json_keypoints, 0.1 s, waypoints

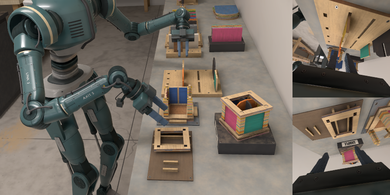R 553 -197 131, 63 28 -73, -40 92 0, 82. L 426 335 118, 25 -66 -71, 94 34 1, 24. Base. Camera 945 -1049 758, -41 76 -51, 90 44 -6
{"right": {"points": [477.9, -230.2, 217.7, 573.7, -243.6, 130.3, 532.9, -150.2, 130.8]}, "left": {"points": [395.4, 414.2, 202.5, 446.5, 342.5, 117.9, 404.9, 327.3, 117.3]}, "base": [0.0, 0.0, 0.000]}

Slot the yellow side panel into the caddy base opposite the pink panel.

{"right": {"points": [477.9, -229.1, 218.1, 573.5, -243.5, 130.7, 533.7, -149.6, 131.1]}, "left": {"points": [396.6, 412.5, 180.7, 447.6, 340.8, 96.2, 406.0, 325.6, 95.6]}, "base": [-0.1, 0.2, 0.000]}
